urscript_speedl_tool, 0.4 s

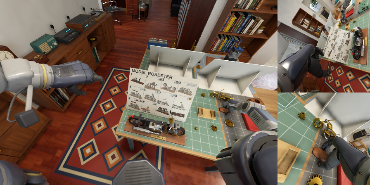R 637 693 383, 10 99 -3, 37 -1 93, 50, tips 14 14 124, 23 79 126, 6 79 125, -10 40 66, -22 39 60. L -163 298 254, 5 93 37, -86 23 -46, 38, tips 15 -11 124, 15 -83 125, 6 -44 74, -10 -40 66, -22 -39 59. Base. Head -5 52. Camera 709, 1 79 62, 100 -1 0

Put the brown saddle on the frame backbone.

speedl(in_tool([0.000, 0.000, 0.001, 0.00, 0.00, 0.00]), a=5) # right
rq_move(148) # right
set_thumb([0.002, 0.012, 0.000]) # right
set_index([-0.001, -0.014, 0.002]) # right
set_middle([0.000, -0.013, 0.000]) # right
set_ring([0.000, 0.000, 0.000]) # right
set_little([0.000, 0.000, 0.000]) # right
speedl(in_tool([0.000, 0.000, 0.000, 0.00, 0.00, 0.00]), a=5) # left
rq_move(154) # left
set_thumb([0.000, 0.000, 0.000]) # left
set_index([0.000, 0.000, 0.000]) # left
set_middle([0.000, 0.000, 0.000]) # left
set_ring([0.000, 0.000, 0.000]) # left
set_little([0.000, 0.000, 0.000]) # left
set_base([0.000, 0.000, 0.000])
set_head([0.00, 0.00])
